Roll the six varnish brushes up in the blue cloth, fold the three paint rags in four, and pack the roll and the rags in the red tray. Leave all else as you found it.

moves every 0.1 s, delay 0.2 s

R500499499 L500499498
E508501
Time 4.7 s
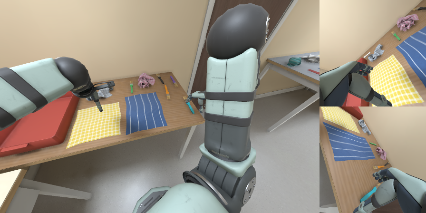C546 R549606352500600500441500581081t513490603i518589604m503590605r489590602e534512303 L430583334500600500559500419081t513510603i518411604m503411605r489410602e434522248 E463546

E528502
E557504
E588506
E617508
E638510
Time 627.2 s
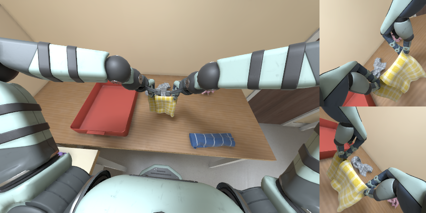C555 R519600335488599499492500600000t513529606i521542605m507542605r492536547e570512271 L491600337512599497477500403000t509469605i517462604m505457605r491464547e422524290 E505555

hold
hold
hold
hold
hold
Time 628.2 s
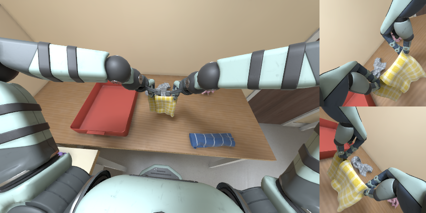C555 R519600335488599499492500600000t513529606i521542605m507542605r492536547e570512271 L491600337512599497477500403000t509469605i517462604m505457605r491464547e422524290 E505555

B502502503
B511507511
B523515524
B533523536
B540528544
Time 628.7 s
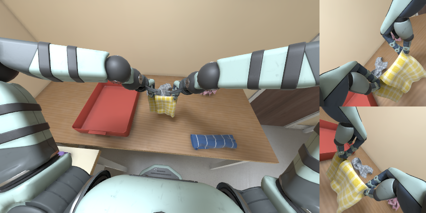C555 R519600336488599499492500600000t513529606i521542605m507542605r492536547e569512272 L491599338512599498477500403000t509469605i517462604m505457605r491464547e422524292 E505555

B544530547
B543530546
B537527540
B528520531
B517512519
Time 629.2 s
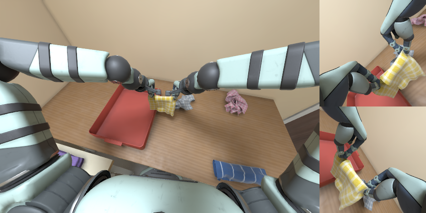C556 R520600334488599498492501600000t513529606i521542605m507542605r492536547e572512267 L491600337512599496477499403000t509469605i517462604m505457605r491464547e425523288 E505555

hold
hold
hold
hold
hold
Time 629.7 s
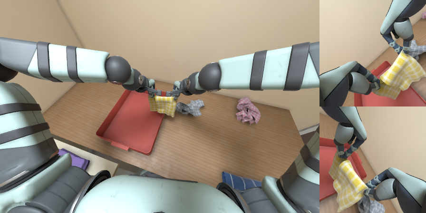C555 R520600334488599499492500600000t513529606i521542605m507542605r492536547e570511271 L492600337512599497477500403000t510469605i517462604m505457605r491464547e422523290 E505555

hold
L499500499
hold
hold
hold
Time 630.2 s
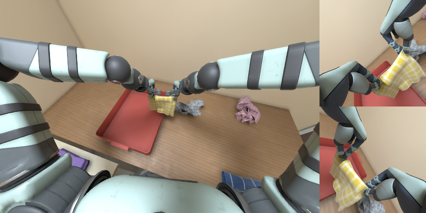C555 R520600335488599498492501600000t513529606i521542605m507542605r492536547e570512271 L491600337512599497477500403000t510469605i517462604m505457605r491464547e423524290 E505555

hold
hold
R491500506501502500500 L492500508501502500500
R483500512502504501500 L484500516501504500500
R479500516502504501500 L479500521501504499500
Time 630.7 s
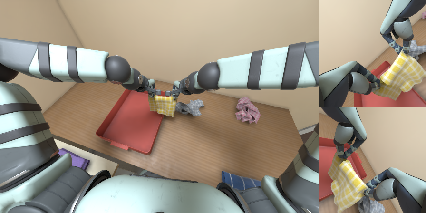C555 R519600335488599499492500600000t513529606i521542605m507542605r492536547e569512271 L491600338512599497477500403000t510469605i517462604m505457605r491464547e422524290 E505555

R478499518502505501500 L478500523502505499500
R479500519502505501500 L480499524503506500500
R481500519503505501500 L482499524503505500500
R484500519503506502500 L484500524502505500500
R485500519503506502500 L485500524502506500500
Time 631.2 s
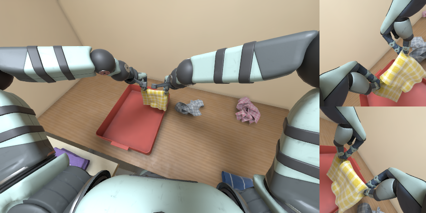C555 R508600346486599504501497600000t513529606i521542605m507542605r492536547e558514277 L480600350512599499468504405000t509469605i517462604m505457605r491464547e413529290 E505555

R488501519503506502500 L488500523503507499500
R491501518503506501500 L491501523503506499500
R495501517503505501500 L496501522503505500500
R499504516503504502500 L500503519503504500500
R502509515504502502500 L502509518503502499500
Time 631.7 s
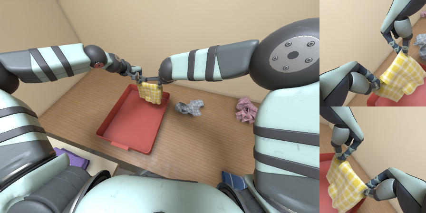C555 R501601357485598510512492599000t513529606i521542605m507542605r492536547e547520283 L473601364514599502457508410000t509469605i517462604m505457605r491464547e409535291 E505555

R502515514504501501500 L502515517503500499500
R502520514504500501500 L502520516503500499500
R503523513504500501500 L502522515503500499500
R504523512503500501500 L503523513e506520513
R504520509503500501500 L504520510502500500500e506518511
